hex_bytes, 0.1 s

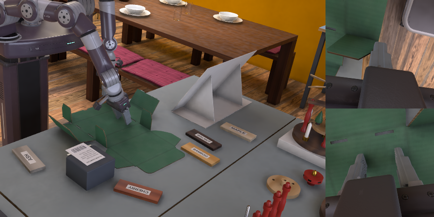R -70 826 1504, 28 92 28, 72 0 -70, 51. L -167 795 1666, 0 98 -20, -73 13 67, 0. Base. Camera 845, 5 45 89, 99 -12 0

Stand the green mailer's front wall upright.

80080080080080080076580A79E7C0800800800FFF800800800
